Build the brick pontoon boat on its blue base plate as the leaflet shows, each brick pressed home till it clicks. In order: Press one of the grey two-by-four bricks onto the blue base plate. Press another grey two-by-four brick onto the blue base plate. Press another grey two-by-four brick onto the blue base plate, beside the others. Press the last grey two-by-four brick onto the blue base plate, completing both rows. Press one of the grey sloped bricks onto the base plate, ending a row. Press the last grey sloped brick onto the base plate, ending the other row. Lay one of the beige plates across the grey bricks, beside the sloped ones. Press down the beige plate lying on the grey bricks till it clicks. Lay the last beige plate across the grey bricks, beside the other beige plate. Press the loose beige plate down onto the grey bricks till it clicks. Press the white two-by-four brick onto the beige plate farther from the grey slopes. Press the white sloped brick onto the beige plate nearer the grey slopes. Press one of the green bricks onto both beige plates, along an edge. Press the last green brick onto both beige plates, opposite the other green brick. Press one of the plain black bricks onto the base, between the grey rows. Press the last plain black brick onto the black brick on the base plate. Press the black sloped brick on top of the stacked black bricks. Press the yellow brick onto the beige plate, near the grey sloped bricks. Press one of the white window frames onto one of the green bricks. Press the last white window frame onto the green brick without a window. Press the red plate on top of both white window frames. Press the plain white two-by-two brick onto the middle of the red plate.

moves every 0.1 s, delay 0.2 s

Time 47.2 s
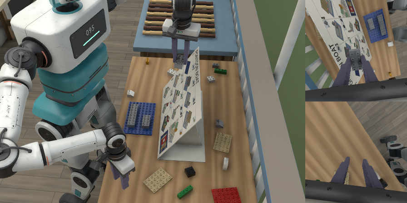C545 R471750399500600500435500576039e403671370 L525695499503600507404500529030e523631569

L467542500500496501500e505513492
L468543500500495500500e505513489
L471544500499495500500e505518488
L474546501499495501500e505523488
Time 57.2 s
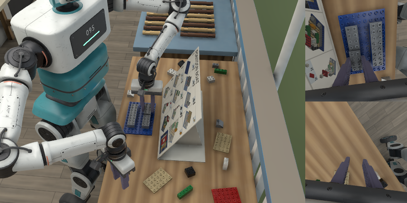C545 R471750399500600500435500576039e403671370 L493763499500600507400500510030e527664554

L500512500
L500516500
L500516501e499506497
L500513501
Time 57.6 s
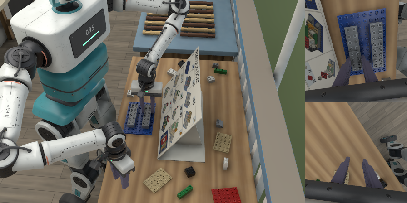C545 R471750399500600500435500576039e403670370 L493765499501600508400500510030e527666553

L500507501
L500501500
L500500500
hold
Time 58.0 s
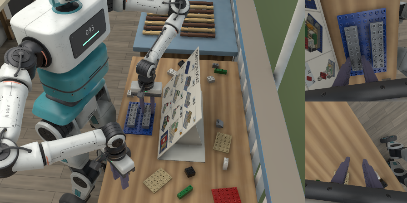C545 R471750399500600500435500576039e403671370 L493765499501600508400500510030e527665552

L500500500499500500500
hold
hold
L500500500500500500510
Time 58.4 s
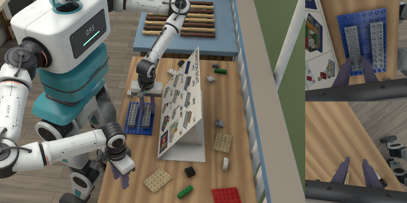C545 R471750399500600500435500576039e403671370 L493765499501600507400500510030e527665552

L500500500500500500509
hold
hold
hold
hold
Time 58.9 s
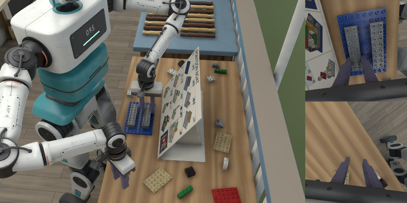C545 R471750399500600500435500576039e403670370 L493765499501600507400500510030e527665552

L500498500
L500488500
L499478503
L491480515
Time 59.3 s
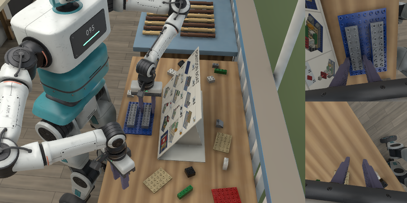C545 R471750399500600500435500576039e403670370 L493764499501600507400500510039e527665553

L484486530500500500503
L488490542500501500500
L497491548500501500505e494488550
L505493550500501501500e487486560
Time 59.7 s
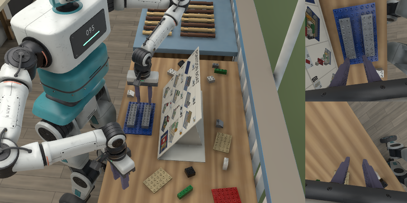C545 R471750399500600500435500576039e403671370 L488755508501600506400500510040e527661559

L512494549499501501503e475493571
L518495547499501500500e463501578
L522497547500501500500e455501571
L526498545500501500500e450499560
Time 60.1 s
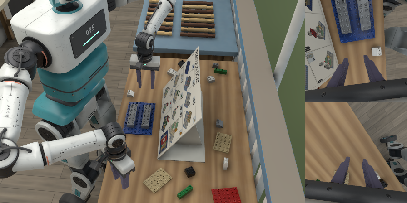C545 R471750399500600500435500576039e403670370 L492752530500600504401500511047e520656587

L530498543500501500500e449500549
L532499542500501500500
L534500540500501500503
L536500538500502499500
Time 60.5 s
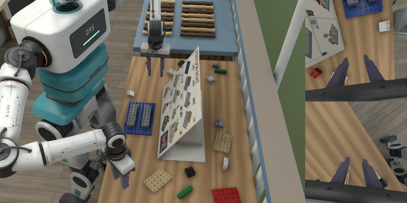C545 R471750399500600500435500576039e403670370 L504751549500600503401500513047e498657615

L537501537500502499500
L539501535499501500500
L540501533499501500500
L541502531
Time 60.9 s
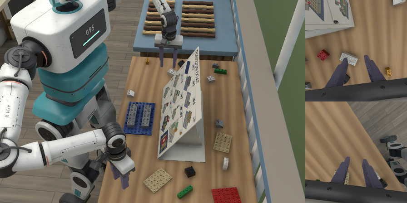C545 R471750399500600500435500576039e403670370 L520751566500600502401500515050e484656624

L543503530500501499500
L544503527
L546504524500501499500
L547505521500501500500
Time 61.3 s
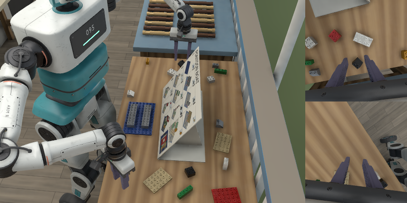C545 R471750399500600500435500576039e403670370 L539752580500600500401500516050e484656624

L548505518500501500500
L550506512500501499500e534499476
L550507507e538499469
L547506500501501499500
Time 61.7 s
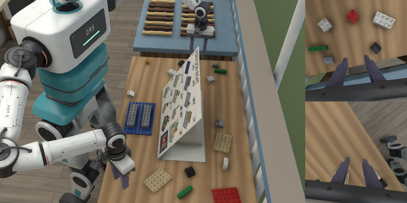C545 R471750399500600500435500576039e403670370 L559755588499600499402499518050e495656617

L541507493501501499500
L531507489
L521505489
L511502493
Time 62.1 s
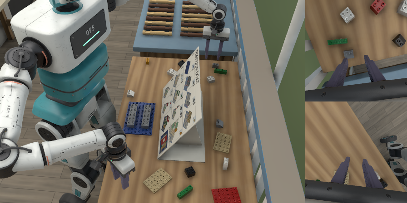C545 R471750399500600500435500576039e403671370 L579757587499600499402499519050e511658602

L503501498
hold
hold
hold
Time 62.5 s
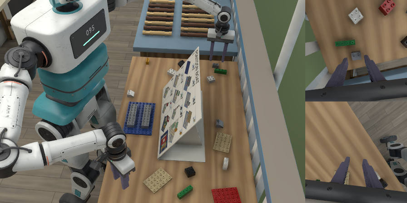C545 R471750399500600500435500576039e403671370 L583758585500600500402500519050e515660595

hold
hold
L500500501
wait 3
L499508499500501500500
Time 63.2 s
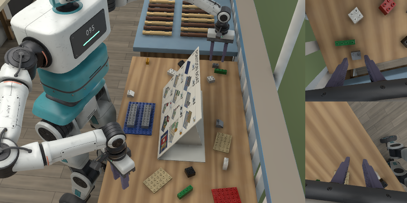C545 R471750399500600500435500576039e403671370 L583758585500600500402500519050e515660596

L499515499
L499516499
L500513499
L500508500
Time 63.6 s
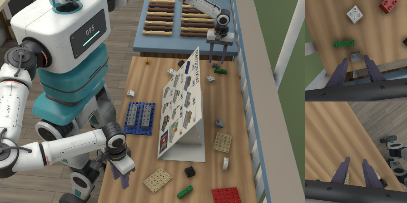C545 R471750399500600500435500576039e403671370 L582763585500600500402500520050e516662595

L500504500
L500502500
hold
hold
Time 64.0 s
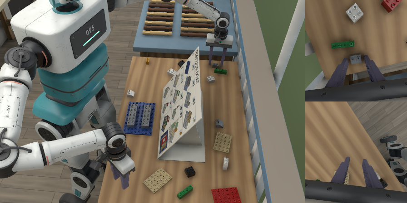C545 R471750399500600500435500576039e403671370 L582766585500600500402500520050e516664593

L500500500500500500460
L500500500500500500460
L500500500500500500460
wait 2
L500500500500500500466
hold
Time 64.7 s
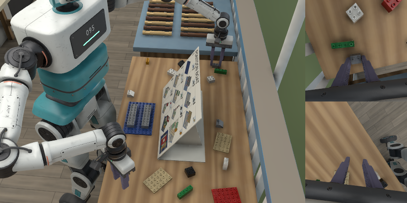C545 R471750399500600500435500576039e403671370 L582766585500600500402500520031e516664593

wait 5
L500494500
L497488500
L483484498
L469482496500499500500
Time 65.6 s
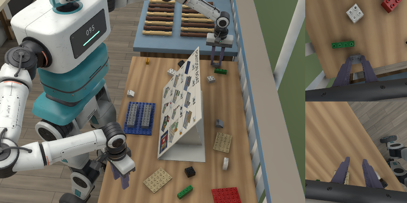C545 R471750399500600500435500576039e403671370 L582764585500600500402500520030e516664594

L460482489
L455483482500499501500e474487530
L453484480500499501500e474492526
L452486481499498501500e474497524
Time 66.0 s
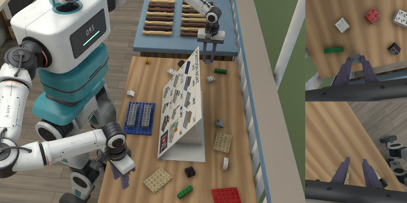C545 R471750399500600500435500576039e403671370 L568757581501600500402501519030e507657606

L452488481
L452490481500499502500
L453491479500499502500
L453492478500499501500
